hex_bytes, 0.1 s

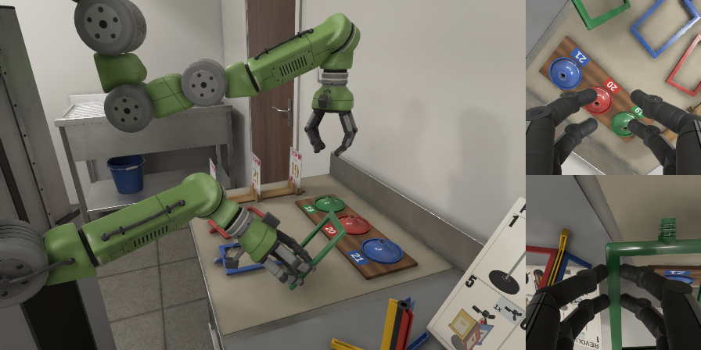R 73 444 536, 77 64 -9, -2 16 99, 8, tips 18 -12 146, 18 13 146, -18 13 146, -18 -11 146. L 160 262 772, -2 100 -4, -88 0 47, 34, tips 18 25 147, 18 -25 147, -18 -25 147, -18 25 147. Base. Camera 541, -1 40 92, 100 2 0

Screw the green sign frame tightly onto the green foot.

77480D8388576BB83BFFF80080080080080080080080080080080080089C7B880280C8137A9BAA800800800800800800800800800800800800800800800
